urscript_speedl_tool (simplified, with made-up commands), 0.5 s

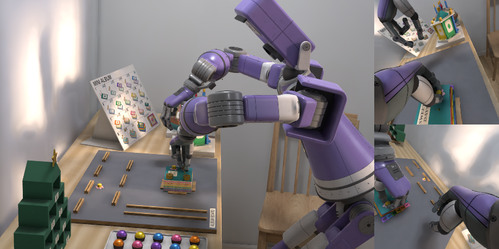R -8 589 1960, 0 100 0, -93 0 -37, 22, tips 15 28 124, 23 65 126, 6 65 125, -10 40 66. L 31 690 1829, 7 100 1, 39 -2 -92, 6, tips 15 -34 124, 23 -57 125, 6 -53 123, -10 -43 57. Base. Camera 763, 2 28 96, 100 -6 0

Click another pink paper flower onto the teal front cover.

right: speedl(in_tool([0.000, -0.001, 0.000, -0.01, 0.00, 0.00]), a=5)
right: rq_move(195)
right: set_thumb([0.000, 0.000, 0.000])
right: set_index([0.000, 0.000, 0.000])
right: set_middle([0.000, 0.000, 0.000])
right: set_ring([0.000, 0.000, 0.000])
left: speedl(in_tool([0.001, 0.001, -0.013, 0.00, 0.00, 0.00]), a=5)
left: rq_move(255)
left: set_thumb([-0.004, -0.001, -0.002])
left: set_index([0.000, 0.000, 0.000])
left: set_middle([0.000, 0.005, -0.003])
left: set_ring([-0.002, 0.000, -0.002])
set_base([0.000, 0.000, 0.000])
